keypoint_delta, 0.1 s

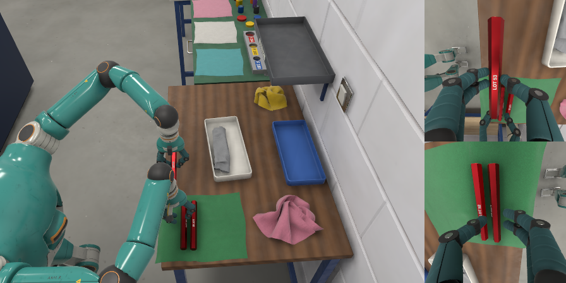R -114 986 567, 16 99 1, -99 16 -5, 27, tips 0 -23 145, 12 22 147, -12 22 147. L -145 928 741, 0 100 0, 100 0 3, 17, tips 0 17 144, 12 -18 146, -12 -17 145. Base. Camera 1045, -1 74 68, 100 1 0

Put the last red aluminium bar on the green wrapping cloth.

R500498500495501499504500499t500499500i500500500m500500500 L500500500485499500514499500t500487495i500508498m500512495 B500500500
